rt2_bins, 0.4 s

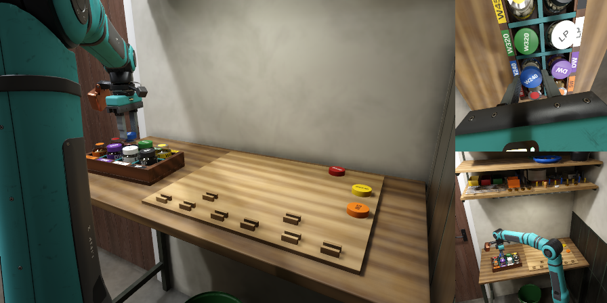R 587 395 104, 0 0 -100, -100 -10 0, 42. Camera -65 -295 331, 84 44 -31, 46 -89 -2

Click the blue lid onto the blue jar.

0 128 128 114 128 128 128 181
